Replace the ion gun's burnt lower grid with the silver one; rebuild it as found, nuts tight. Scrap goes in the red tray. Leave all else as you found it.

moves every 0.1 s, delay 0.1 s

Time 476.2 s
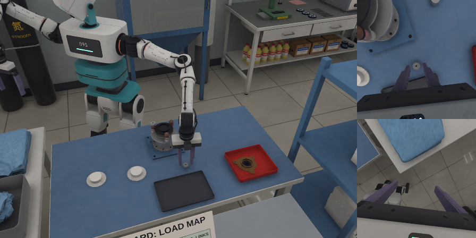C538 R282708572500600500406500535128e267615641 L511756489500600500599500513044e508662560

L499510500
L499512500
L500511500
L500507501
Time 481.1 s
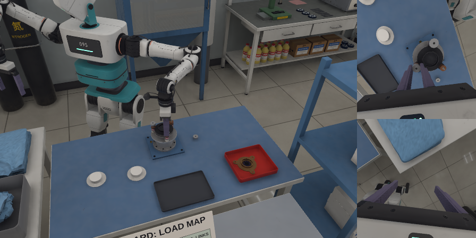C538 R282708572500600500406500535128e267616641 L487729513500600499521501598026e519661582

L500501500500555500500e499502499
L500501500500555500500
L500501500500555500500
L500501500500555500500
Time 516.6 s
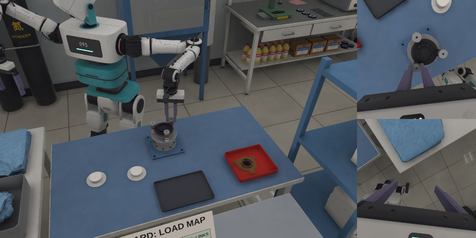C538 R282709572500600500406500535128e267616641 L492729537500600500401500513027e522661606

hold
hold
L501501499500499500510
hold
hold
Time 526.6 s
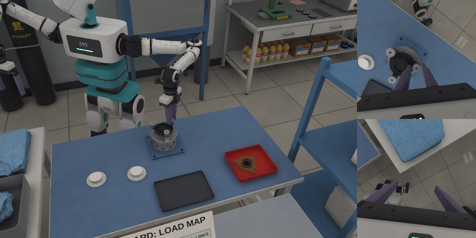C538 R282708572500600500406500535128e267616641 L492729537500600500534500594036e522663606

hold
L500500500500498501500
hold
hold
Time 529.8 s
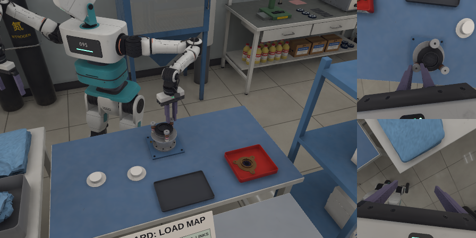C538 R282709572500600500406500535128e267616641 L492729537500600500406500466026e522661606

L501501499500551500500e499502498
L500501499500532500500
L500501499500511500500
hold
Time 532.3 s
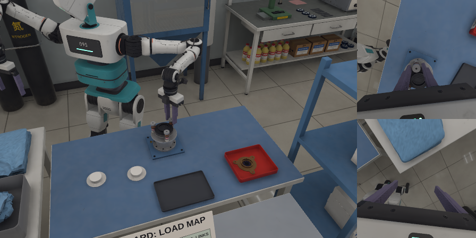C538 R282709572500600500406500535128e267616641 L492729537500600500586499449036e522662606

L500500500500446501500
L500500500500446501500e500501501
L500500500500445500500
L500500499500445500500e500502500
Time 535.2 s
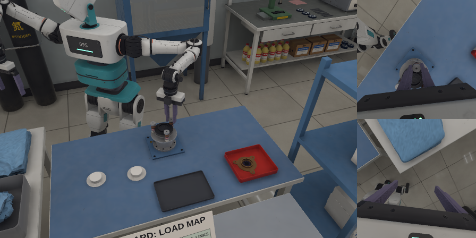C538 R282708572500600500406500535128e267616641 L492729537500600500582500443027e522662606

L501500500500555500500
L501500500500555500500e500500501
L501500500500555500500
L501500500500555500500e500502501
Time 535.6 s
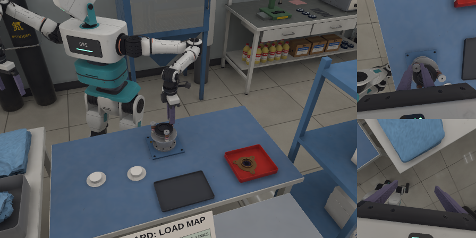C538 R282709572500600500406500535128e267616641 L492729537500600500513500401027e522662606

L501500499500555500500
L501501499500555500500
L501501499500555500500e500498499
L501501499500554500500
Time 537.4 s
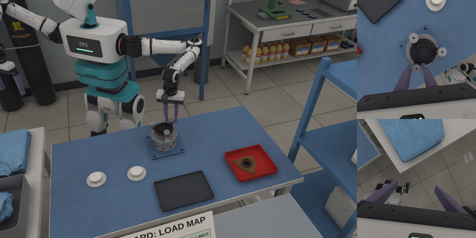C538 R282708572500600500406500535128e267616641 L492730537500600500401500515036e522662606

L500500500500478500500
L500500500500459500500
L500500500500450500500e500502501
L500500500500449500500
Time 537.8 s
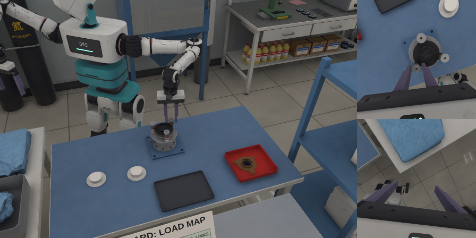C538 R282708572500600500406500535128e267616641 L492730537500600500404500473036e522661606

L500500500500449500500
L500500500500449500500e500502501
L500500500500449500500
L500500500500452500500
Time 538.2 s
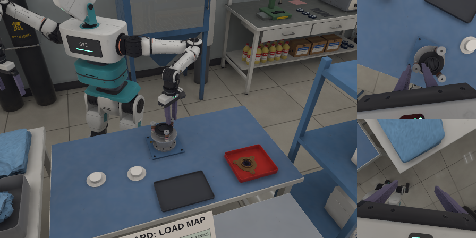C538 R282709572500600500406500535128e267616641 L492730537500600500451500413036e522662606

L500500500500470500500
hold
hold
L500500500500500500500
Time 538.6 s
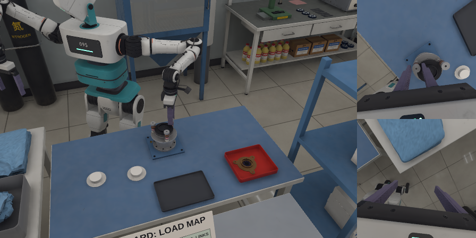C538 R282708572500600500406500535128e267616641 L492730537500600500485500401036e522661606

hold
L500500500500500500464
hold
hold
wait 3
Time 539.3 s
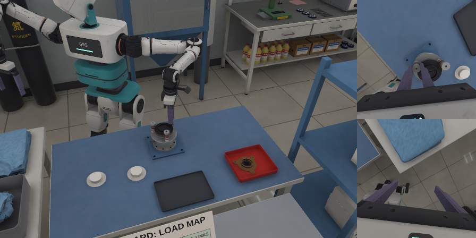C538 R282708572500600500406500535128e267616641 L492730537500600500485500401025e522661606

L500500500500504500500
L500500500500522500500e500502500
L500500500500539500500
L500500500500530500500
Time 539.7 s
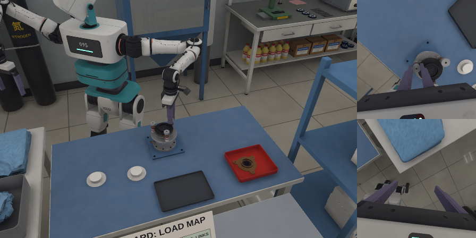C538 R282709572500600500406500535128e267616641 L492730537500600500458500409025e522662606

L500500500500513500500
hold
hold
L500500500500503500525
hold
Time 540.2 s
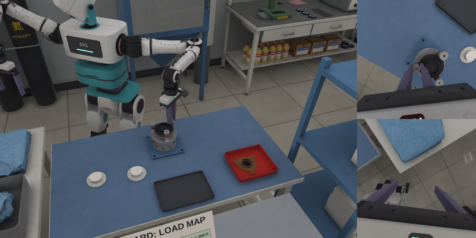C538 R282708572500600500406500535128e267616641 L492730537500600500450500414025e522661606

hold
hold
L500499500
L500492500
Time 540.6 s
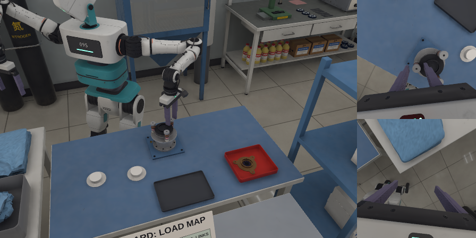C538 R282708572500600500406500535128e267616641 L492729537500600500448500415050e522661606

L500481500500497500500e500503500
L501467501500480500500e500505499
L504457503500463500500e500499498
Re500500499 L513458510500455500500e500486510
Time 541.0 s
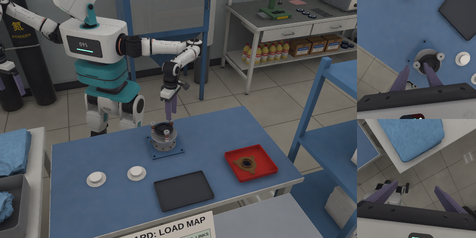C538 R282708571500600500406500535128e267616641 L493716537500600500475499403050e522662606

L520467517501455500500e498475522
L519487517501462500500e497477523
L515505512500473500500e497490520
L508508506500486500500
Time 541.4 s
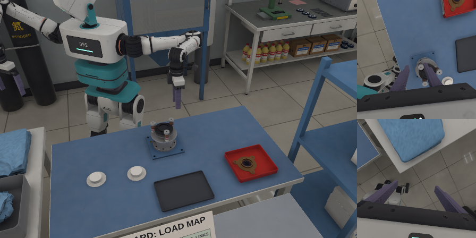C538 R282708572500600500406500535128e267616641 L501709544500600500531500405050e521654615

L503504502500495500500
hold
L500500500
hold
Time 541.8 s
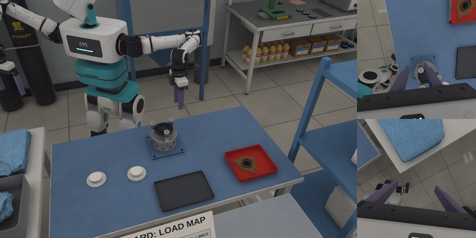C538 R282709572500600500406500535128e267616641 L501710544500600500535500406050e521654616

hold
hold
hold
hold
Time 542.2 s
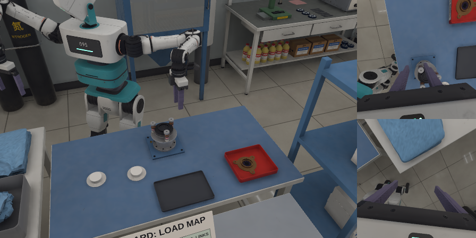C538 R282708572500600500406500535128e267616641 L502710544500600500535500406050e521654616

hold
hold
hold
hold
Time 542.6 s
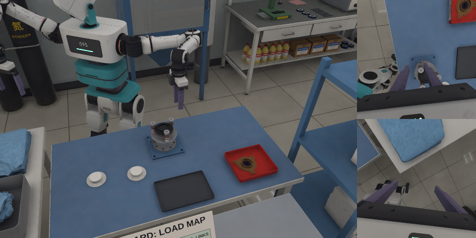C538 R282708572500600500406500535128e267616641 L502710544500600500535500406050e521654616

done
